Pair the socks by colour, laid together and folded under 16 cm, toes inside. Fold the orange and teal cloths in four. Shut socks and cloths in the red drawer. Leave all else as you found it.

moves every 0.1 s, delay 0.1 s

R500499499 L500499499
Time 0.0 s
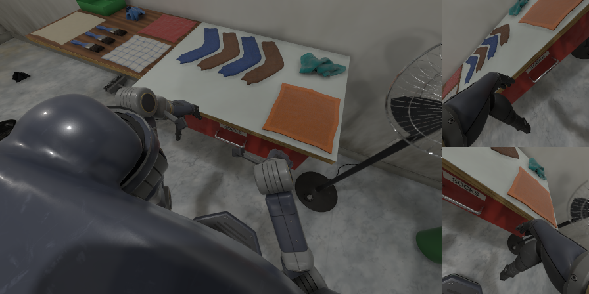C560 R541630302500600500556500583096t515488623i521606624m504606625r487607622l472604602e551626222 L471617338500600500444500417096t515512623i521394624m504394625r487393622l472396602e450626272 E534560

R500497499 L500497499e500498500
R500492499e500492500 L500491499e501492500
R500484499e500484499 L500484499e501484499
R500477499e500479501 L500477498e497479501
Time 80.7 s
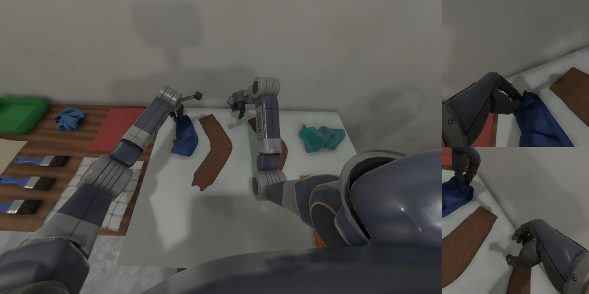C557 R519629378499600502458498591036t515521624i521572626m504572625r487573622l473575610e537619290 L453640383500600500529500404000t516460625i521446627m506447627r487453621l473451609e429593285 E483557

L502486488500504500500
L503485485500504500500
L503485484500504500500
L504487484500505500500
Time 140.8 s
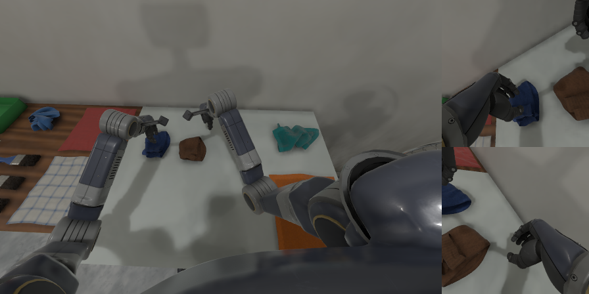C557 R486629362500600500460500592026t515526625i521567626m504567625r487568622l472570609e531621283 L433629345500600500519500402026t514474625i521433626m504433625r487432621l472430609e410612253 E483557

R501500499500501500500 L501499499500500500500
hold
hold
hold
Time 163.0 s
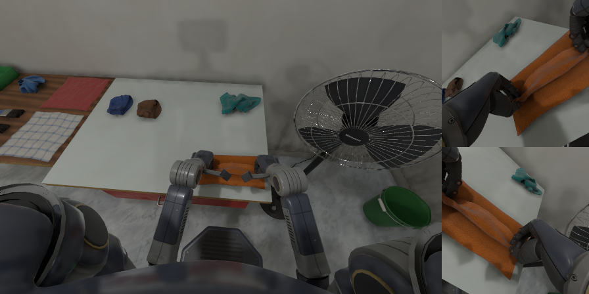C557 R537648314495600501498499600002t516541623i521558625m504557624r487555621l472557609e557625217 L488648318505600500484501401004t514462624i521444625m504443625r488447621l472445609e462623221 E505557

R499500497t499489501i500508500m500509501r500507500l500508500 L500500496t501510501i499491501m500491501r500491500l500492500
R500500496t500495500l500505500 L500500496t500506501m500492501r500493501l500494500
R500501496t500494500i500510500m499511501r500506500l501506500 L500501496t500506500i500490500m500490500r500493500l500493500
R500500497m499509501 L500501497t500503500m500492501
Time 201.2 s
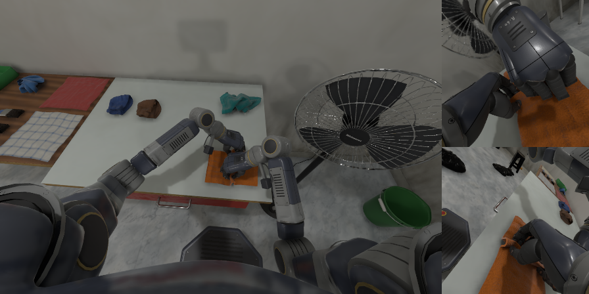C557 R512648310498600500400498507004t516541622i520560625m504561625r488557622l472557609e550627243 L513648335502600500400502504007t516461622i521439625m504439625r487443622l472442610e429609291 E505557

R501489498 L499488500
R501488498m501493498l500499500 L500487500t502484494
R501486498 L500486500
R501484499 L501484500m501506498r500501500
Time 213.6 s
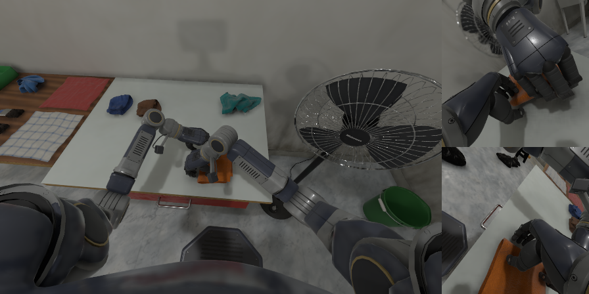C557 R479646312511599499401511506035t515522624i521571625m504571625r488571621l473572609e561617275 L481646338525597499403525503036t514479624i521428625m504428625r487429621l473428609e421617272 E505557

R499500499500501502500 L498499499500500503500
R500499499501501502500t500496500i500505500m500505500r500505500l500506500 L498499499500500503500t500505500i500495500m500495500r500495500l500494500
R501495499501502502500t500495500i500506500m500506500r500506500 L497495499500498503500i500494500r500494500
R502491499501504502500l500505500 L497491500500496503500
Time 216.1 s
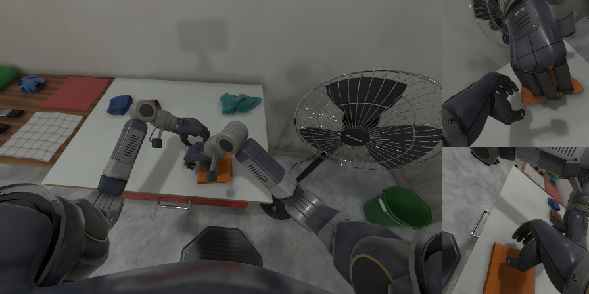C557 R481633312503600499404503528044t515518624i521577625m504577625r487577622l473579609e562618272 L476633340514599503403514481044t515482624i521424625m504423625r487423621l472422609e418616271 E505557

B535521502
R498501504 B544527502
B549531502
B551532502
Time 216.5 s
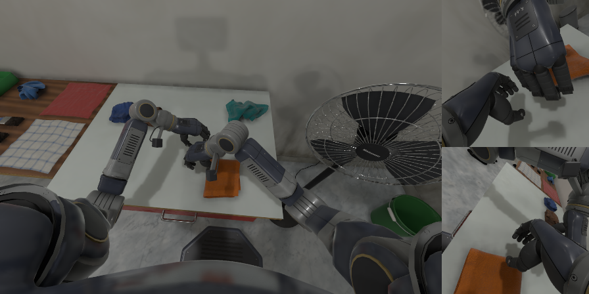C557 R481633312503600499404503528044t515518624i521577625m504577625r487577622l473579609e563618270 L476633340514599503403514481044t515482624i521424625m504423625r487423622l472422609e419616268 E505557

B550531502
B545528502
B538524502
L502499497500500501500 B529518501
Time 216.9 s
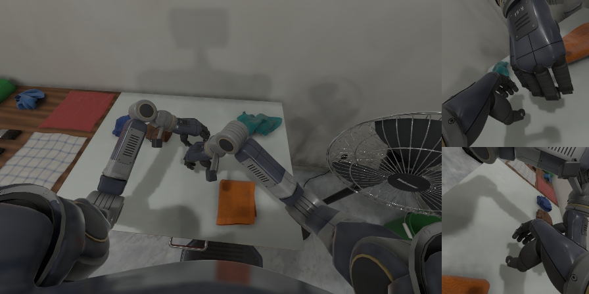C557 R481633311504600499404504528044t515518624i521577625m504577625r487577622l473579609e563618269 L477633339514599503403515481044t515482624i521424625m504423625r487423622l472422609e419616268 E505557

B518511501
hold
hold
hold
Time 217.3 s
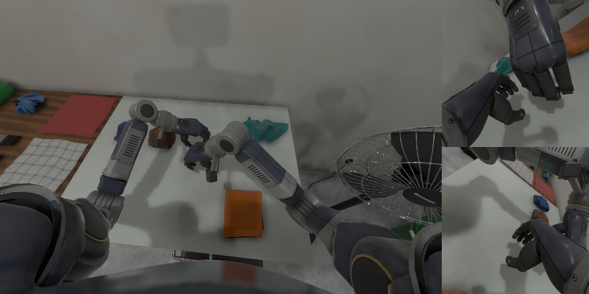C557 R482633311503600499404504528044t515518624i521577625m504577625r487577622l473579609e562618271 L477633338514599502403514481044t515482624i521424625m504423625r487423621l472422609e418616270 E505557

hold
hold
hold
hold
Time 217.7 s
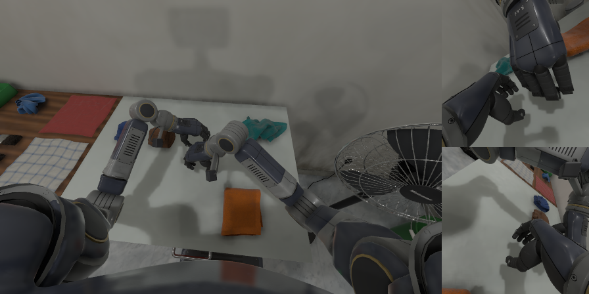C557 R481633312503600499404504528044t515518624i521577625m504577625r487577622l473579609e562618272 L476633339514599502403514481044t515482624i521424625m504423625r487423621l472422609e418616271 E505557

hold
hold
hold
R502499500500501500500t500501500r500498500l500498500 L501499500t500499500r500502500l500502500
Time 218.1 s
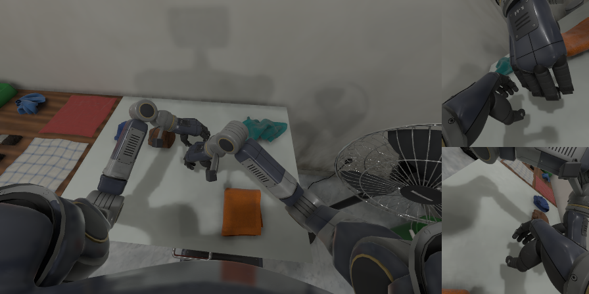C557 R481633312503600499404504528044t515518624i521577625m504577625r487577622l473579609e562618272 L476633339514599503403514481044t515482624i521424625m504423625r487423621l472422609e418616271 E505557

R504499502t501506500i500497500m500499500 L502499502500499500500t500494500i500503500m500502500
R508499503500503500500t500501500i500498500m500498500 L503499503500498501500t500499500i500502500l500501500
R511498504500505500500t500504500i500498500 L505499504500497501500t500495500i500503500
R514497506500506500500t500498500 L506498505500497501500t500502500i500500501
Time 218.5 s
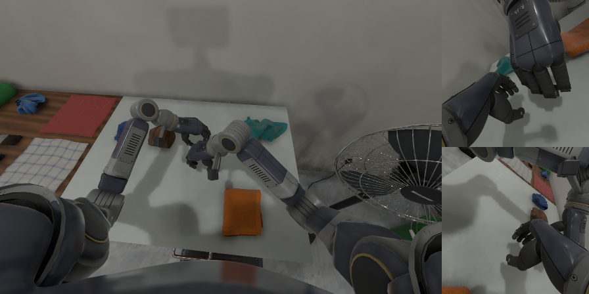C557 R483633313503600499405504531039t515521624i521574625m504575625r487575622l473577609e562618271 L477633340513599503403513479039t515479624i521426625m504425625r487425622l472423609e418615272 E505557

R517497508500507500500 L506498507500496501500
R519497509501508500500 L508498509499495501500i500499500
R522496510501509500500 L509497510499495501500
R524496511500510500500 L509497510500494501500
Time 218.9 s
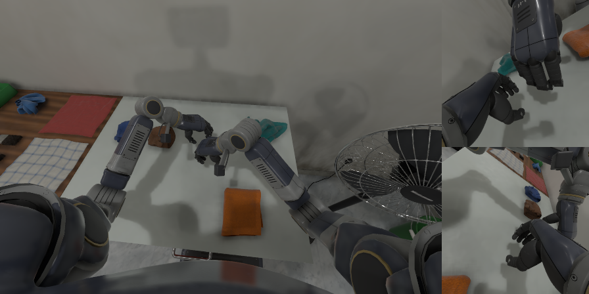C557 R491631317503600499409503541040t515520624i521574625m504575625r487575622l473577609e564620269 L480632344511599502404511473040t515481624i521426626m504425625r487425622l472423609e418614275 E505557

R526496512500510501500 L509497511500494502500
R527496513501511501500 L510497512500494502500
R529495514501512500500 L511497513500493502500
R530495515500513500500 L511497513499493501500
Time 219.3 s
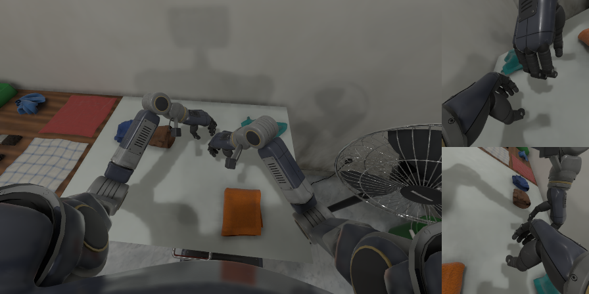C557 R502630323502600499417502556040t515519624i521574625m504575625r487575622l473577609e566621265 L484631350508600502407509464041t515481624i521425625m504425625r487425622l472423609e419612280 E505557

R531495515500513500500 L511497513499493501500
R531495515500513500500 L511497514500493502500
R531494516501514500500 L511497513500493502500
R532494516501514500500 L511496513500493502500
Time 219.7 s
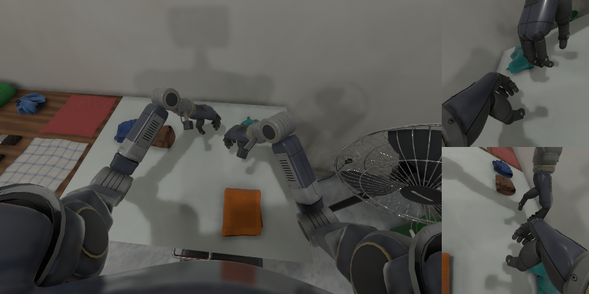C557 R515628330501600498430502571040t515519624i521574625m504575625r487575622l473577609e568622262 L489630356506600502411506454041t515481624i521425625m504425625r487425622l472423609e422610285 E505557

R532495516500513500500 L511497513499493502500
R532495516500513500500 L510497512499493501500
R531495515501513500500 L509497512500494501500
R530495514501513499500 L509497511500494501500
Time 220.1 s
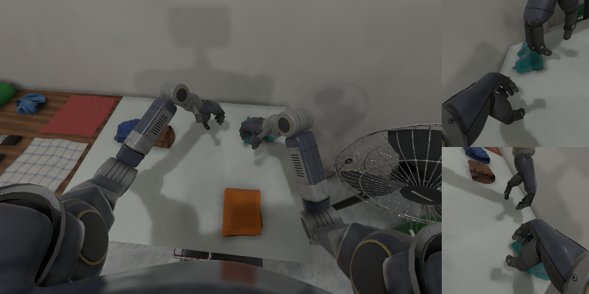C557 R529626338500600499446501584040t515519624i521574625m504575625r487575622l473577609e570621262 L493629362503600501416503445041t515481624i521425625m504425625r487425622l472423609e424606291 E505557

R529495514500513499500e509495505 L508497509500494502500
R527495514500512500500e509495506 L507497508500495502500
R526496513501511500500 L507498508500496501500
R524496512501510500500 L506498507500497500500
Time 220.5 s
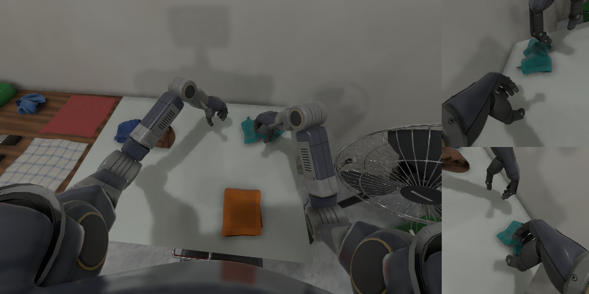C557 R541624344500600499462501593040t515519624i521574625m504575625r487575622l473577609e573620264 L496628366501600500421501439041t515481624i521425625m504425625r487425622l472423609e427604295 E505557

R522496510500509500500 L504498505500497500500
R519496509500508500500 L502499502500498501500
R517496508501508500500 L501499501
R514497507501507500500
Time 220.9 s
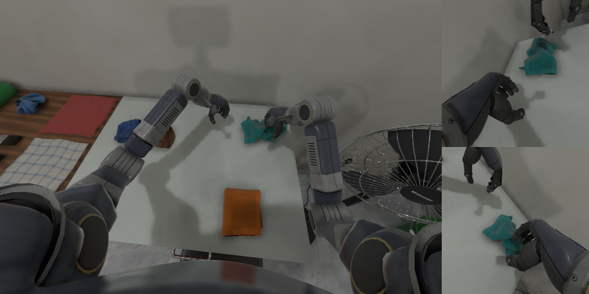C557 R551622349500600500475500597040t515519624i521574625m504575625r487575622l473577609e575618266 L498628369500600500423500436041t515481624i521425625m504425625r487425622l472423609e429602298 E505557

R511498505500505500500
R507498503500503500500
R504498501500502500500
R502499500
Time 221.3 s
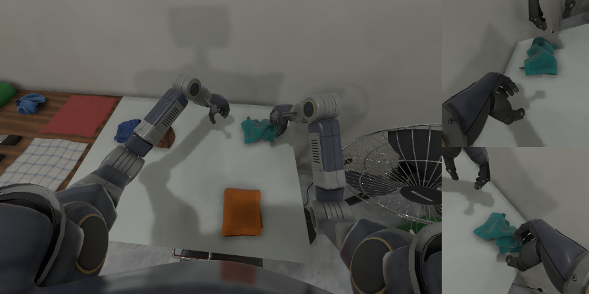C557 R555622351500600500482500598040t515519624i521574625m504575625r487575622l473577609e576618267 L498628369500600500423500436041t515481624i521425625m504425625r487425622l472423609e429602298 E505557

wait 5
R499500499
L499499499
R499499499
hold
hold
L501501500501501499500t500495500i500505500m500505500r500505500l500505500
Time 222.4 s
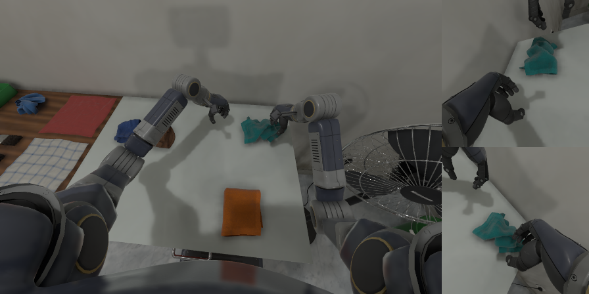C557 R555622351500600500482500598040t515519624i521574625m504575625r487575622l473577609e576617267 L498628369500600500423500436041t515481624i521425625m504425625r487425622l472423609e429602298 E505557

L503503500501502497500
L504505500502504495500t500499500i500502500m500501500e498503497
L506506500504506494500t500495499i500503499m500501499
L508509501504508492500t500499500i500501500m500501500
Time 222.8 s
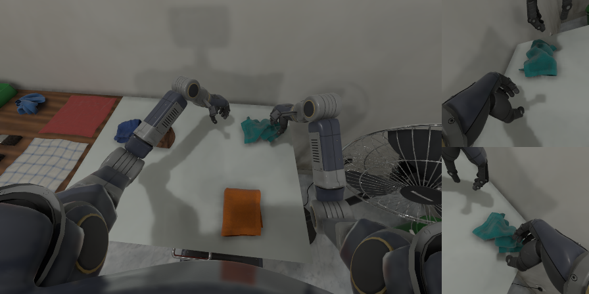C557 R555622351500600500482500598040t515519624i521574625m504575625r487575622l473577609e576617267 L499629369504600502421504439033t515477624i521430625m504429625r487430621l472428609e429603297 E505557

L510511501505509490500t500496500i500503500
L512512501505510489500t501491498i500505499m500503500
L512513501505511489500t500501500i500499500m500499500
L512513502506511488500i500498500m500500501
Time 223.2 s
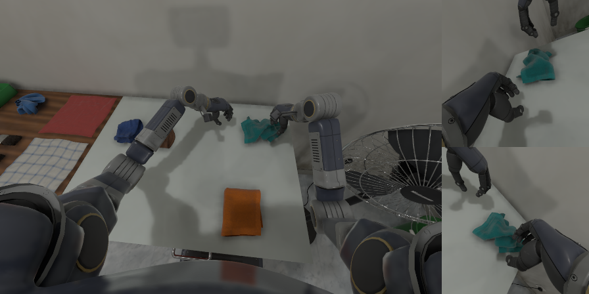C557 R555621351500600500482500598040t515519624i521574625m504575625r487575622l473577609e576617267 L504634370518598507415519450025t515472624i521433625m504431625r487430621l472428609e430607293 E505557

L511513503506511488500i500497501m500499501
L511512502506511489500t500502501
L510511501506510490500m500500499
L509510501505508491500
